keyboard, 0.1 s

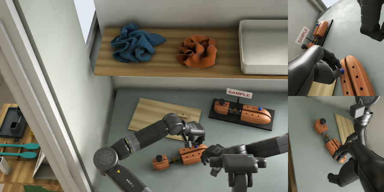R 156 1455 808, 0 100 0, -64 0 77, 40, tips 15 19 124, 24 74 125, 6 74 125, -10 40 66, -21 39 60. L 107 1510 958, 0 100 0, -92 0 -40, 0, tips 15 -43 122, 23 -55 125, 6 -53 124, -10 -41 64, -21 -40 57. Base. Camera 1580, -6 77 63, 100 8 0

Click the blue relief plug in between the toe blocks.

R> x1 L> f2
